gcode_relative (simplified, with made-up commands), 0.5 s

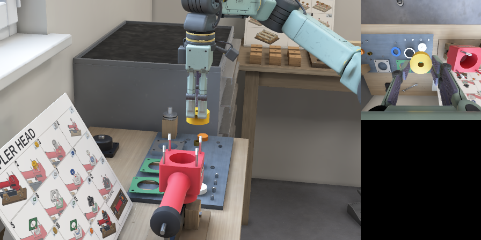R 681 6 215, -1 0 -100, 26 97 0, 49. Base. Camera 869 1217 628, -11 -93 -34, -99 11 3

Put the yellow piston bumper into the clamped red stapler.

G91 G1 X40.7 Y112.4 Z24.7 A0.0 B0.0 C0.0 S39.6
